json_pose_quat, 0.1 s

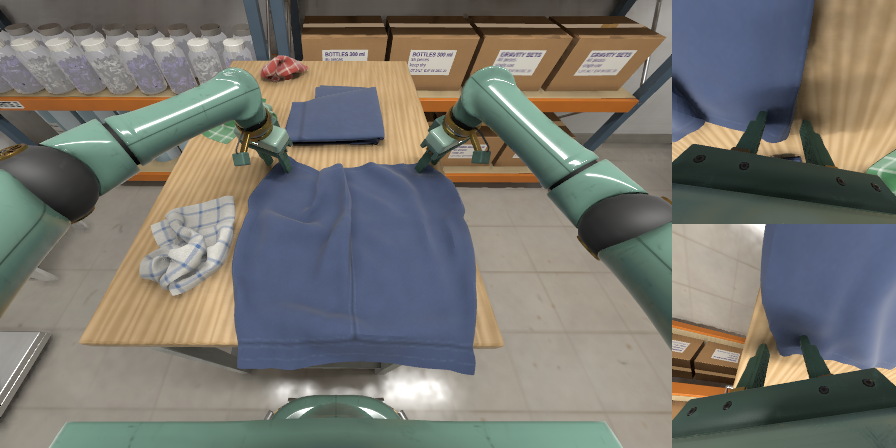R 674 -231 817, 21 16 -96, -57 82 1, 43. L 674 145 816, 23 -12 -97, 46 89 0, 47. Base. Head 0 55. Camera 189 0 1245, 57 0 -82, 0 -100 0
{"right": {"position": [0.674, -0.231, 0.817], "rotation": [0.127, -0.297, 0.945, 0.043], "gripper": 0.043}, "left": {"position": [0.674, 0.145, 0.816], "rotation": [0.125, 0.236, 0.963, -0.033], "gripper": 0.047}, "base": [0.000, 0.000, 0.000], "head": [-0.001, 0.960]}

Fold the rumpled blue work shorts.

{"right": {"position": [0.675, -0.231, 0.814], "rotation": [0.126, -0.297, 0.946, 0.043]}, "left": {"position": [0.674, 0.146, 0.811], "rotation": [0.124, 0.236, 0.963, -0.032]}}
